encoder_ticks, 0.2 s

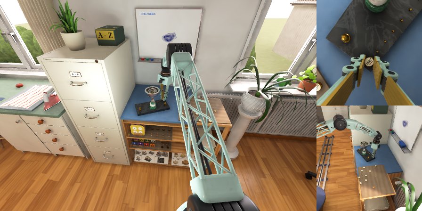R joints 28 69 52 4 63 45, 949 -467 59, -2 8 -100, 96 27 0, 22. Torso joints 174. Base. Camera 53 164 817, 67 -42 -62, -54 -84 0
2366,2829,2640,2090,2759,2557,22,174,0,0,2048

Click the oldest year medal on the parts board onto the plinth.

2366,2833,2640,2090,2755,2557,12,174,0,0,2048
